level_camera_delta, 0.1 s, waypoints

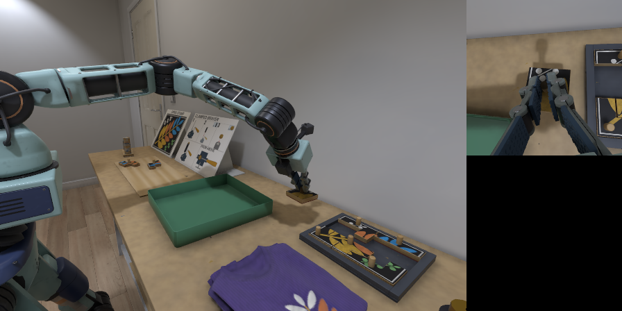R 207 266 634, 42 76 50, 76 0 -64, 10. Base. Camera 385, 0 27 96, 100 0 0

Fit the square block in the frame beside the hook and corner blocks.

R550502461500501499490 B500499500
